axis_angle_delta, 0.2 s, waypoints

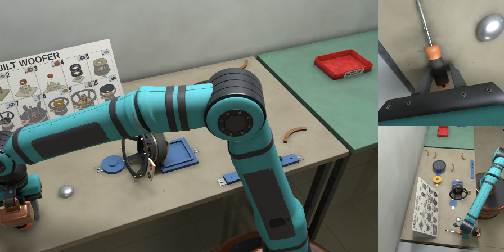R 263 705 16, -7 0 -100, 5 -100 0, 42. Camera -450 467 901, 72 -21 -66, -25 -97 3

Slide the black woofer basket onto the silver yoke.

position: 0.1 0.0 0.9; rotation: 0.29 -0.84 -0.46 0.1; gripper: 4.8
